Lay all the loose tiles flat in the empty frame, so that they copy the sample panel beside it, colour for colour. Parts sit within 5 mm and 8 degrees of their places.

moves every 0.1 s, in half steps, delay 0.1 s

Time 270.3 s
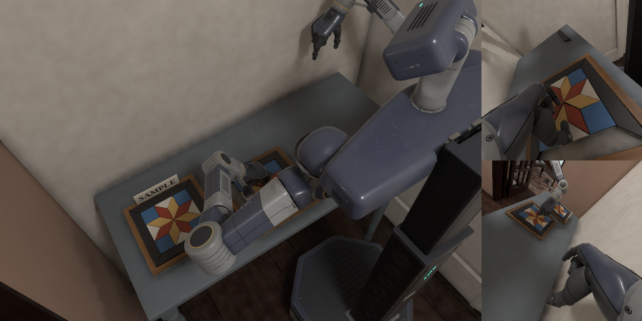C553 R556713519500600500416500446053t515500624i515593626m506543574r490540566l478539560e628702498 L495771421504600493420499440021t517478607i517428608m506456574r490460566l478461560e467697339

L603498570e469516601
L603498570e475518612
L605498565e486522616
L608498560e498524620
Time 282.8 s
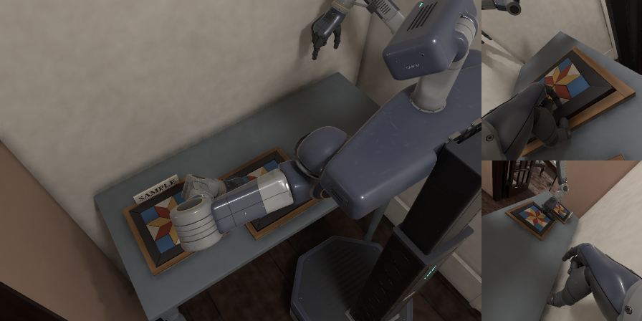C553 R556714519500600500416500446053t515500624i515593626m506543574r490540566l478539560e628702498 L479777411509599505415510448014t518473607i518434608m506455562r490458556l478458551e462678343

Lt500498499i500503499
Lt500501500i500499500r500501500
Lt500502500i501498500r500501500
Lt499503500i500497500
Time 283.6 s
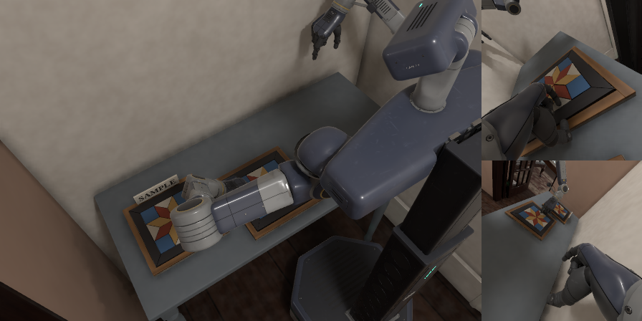C553 R556713519500600500416500446053t515500624i515593626m506543574r490540566l478539560e628702498 L479778412509599505415510448018t517476607i518430608m506456567r490460560l478460553e462678343

Lm500500505r500500502l500500502
Lr500500502l500500502
L502498499m500500503r500500502
L500484500r500500502
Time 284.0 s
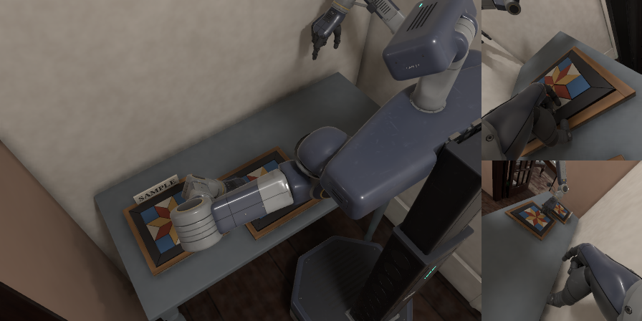C553 R556713519500600500416500446053t515500624i515593626m506543574r490540566l478539560e628702498 L479778412509599505415510448018t517476607i517430608m506457573r490459563l478461556e462678343

L496466506r500500502l500500502
L481446522r500500502
L462434542t499503500i499497500
L438438557t498511503i498489503l501500501
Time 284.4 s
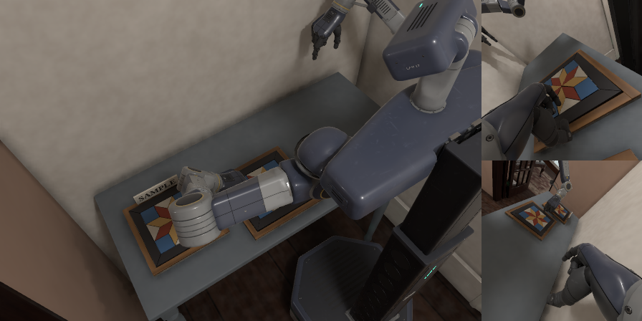C553 R556713519500600500416500446053t515500624i515593626m506543574r490540566l478539560e628702498 L476769415508599505415510448018t517476607i517430608m506457574r490459565l478461558e462674343

L419452564t498515511i498482515
L408472551497492503500t499518516i499480516
L406488529496482506500t502514514i500487512l500500501
L420494504495474508500t501508507
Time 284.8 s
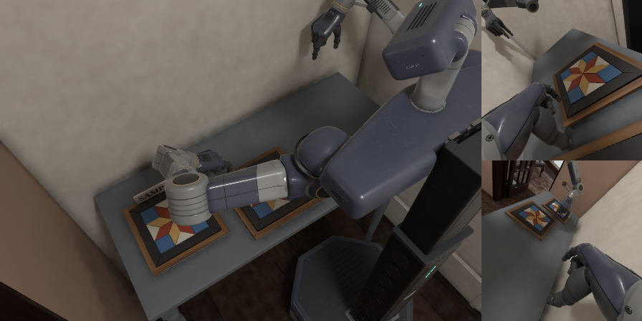C553 R556714519500600500416500446053t515500624i515593626m506543574r490540566l478539560e628702498 L458760427507600504417508445046t516494620i515409623m506457574r490459566l479461559e459671354

L440496488493470511500t500502502
L455498489495476510500t499501500
L468500501496486506500
L485500506497492503500t499502500
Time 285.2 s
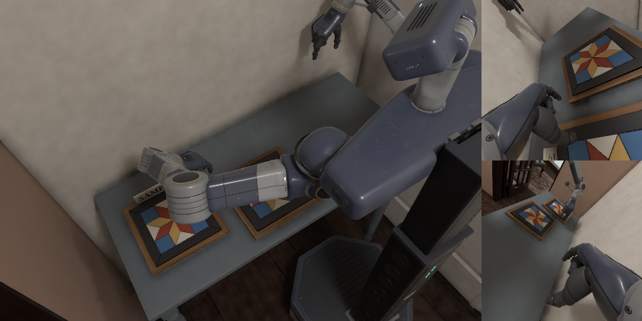C553 R556713519500600500416500446053t515500624i515593626m506543574r490540566l478539560e628702498 L444760426501600501429501430052t516499624i515407626m506457574r490459566l479461560e459670355

Lt499501500
L501498497
hold
hold
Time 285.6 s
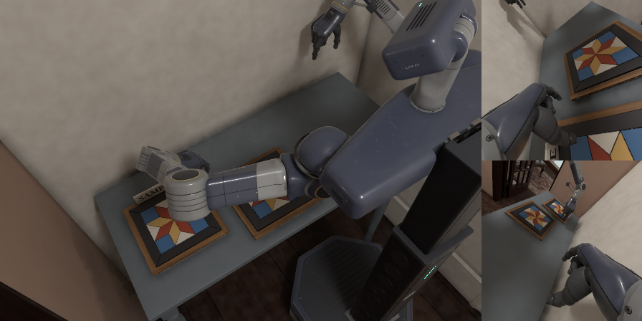C553 R556713519500600500416500446053t515500624i515593626m506543574r490540566l478539560e628702498 L443760426500600500430500428053t515500624i515407626m506457574r490459566l479461560e459670356

hold
hold
hold
hold
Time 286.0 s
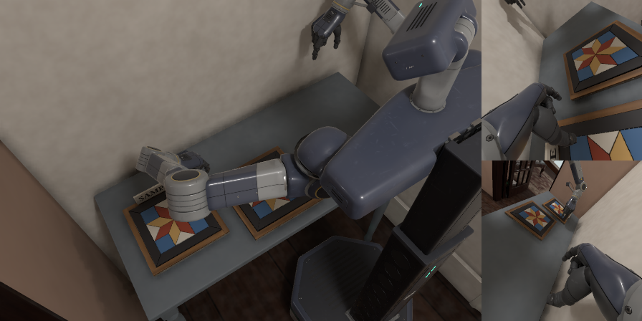C553 R556713519500600500416500446053t515500624i515593626m506543574r490540566l478539560e628702498 L443760426500600500430500428053t515500624i515407626m506457574r490459566l479461560e459670355

hold
hold
hold
hold
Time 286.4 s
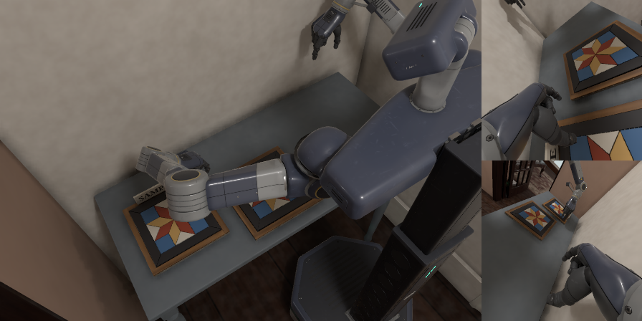C553 R556713519500600500416500446053t515500624i515593626m506543574r490540566l478539560e628702498 L443760426500600500430500428053t515500624i515407626m506457574r490459566l479461560e459670355

done
